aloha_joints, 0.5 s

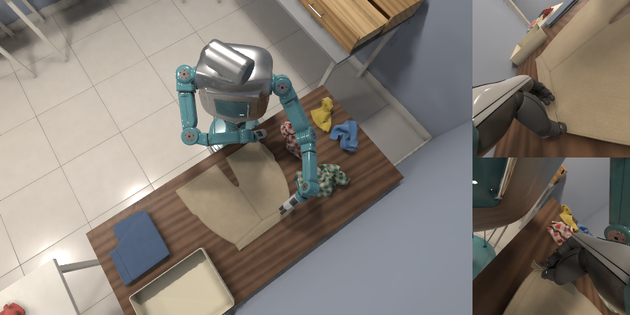R joints 75 -4 -87 98 81 -64 -26, 268 167 70, 0 0 -100, -54 84 0, 0, tips 13 34 125, 21 48 125, 3 50 126. L joints 56 37 -25 59 69 -69 -45, 630 357 25, 1 -1 -100, -77 64 -1, 52, tips 15 -13 124, 21 -80 125, 4 -80 126. Torso joints 246. Base. Camera 824 92 1487, -29 -3 -96, -11 99 0
[0.971, 0.642, -0.431, 1.031, 1.203, -1.197, -0.777, 0.54, 0.015, -0.013, 0.124, 0.021, -0.080, 0.125, 0.004, -0.080, 0.126, 1.317, -0.070, -1.519, 1.705, 1.414, -1.111, -0.446, 0.00, 0.013, 0.034, 0.125, 0.021, 0.048, 0.125, 0.003, 0.050, 0.126, 0.246, 0.000, 0.000, 0.000]

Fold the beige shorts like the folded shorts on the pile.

[0.964, 0.635, -0.431, 1.015, 1.202, -1.181, -0.792, 0.55, 0.015, -0.013, 0.124, 0.021, -0.080, 0.125, 0.004, -0.080, 0.126, 1.317, -0.070, -1.519, 1.705, 1.414, -1.111, -0.446, 0.00, 0.020, 0.075, 0.104, 0.018, 0.024, 0.111, 0.006, 0.036, 0.118, 0.246, 0.000, 0.000, 0.000]
